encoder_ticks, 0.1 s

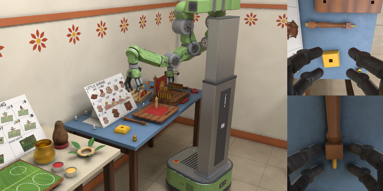R joints 5 14 33 26 155 87 36, 548 -241 18, 0 0 -100, -40 92 0, 37, tips 18 -27 147, 18 26 146, -18 27 146, -18 -26 147. L joints 75 -26 79 59 60 -148 -1, 181 563 255, 0 0 -100, -97 -24 0, 37, tips 19 27 147, 18 -26 147, -18 -26 147, -18 26 147. Torso joints 780. Base. Camera -1185 1826 895, 67 -66 -34, -70 -71 0
2108,2210,2420,2342,3807,3034,2456,37,18,-27,147,18,26,146,-18,27,146,-18,-26,147,2901,1752,2952,2721,2734,367,2038,37,19,27,147,18,-26,147,-18,-26,147,-18,26,147,780,0,0,2048

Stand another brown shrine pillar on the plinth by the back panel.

2108,2208,2421,2343,3808,3034,2456,34,18,-24,147,18,24,146,-18,25,146,-18,-23,147,2900,1752,2952,2720,2734,367,2038,37,19,26,147,18,-27,147,-18,-26,147,-18,25,147,780,0,0,2048
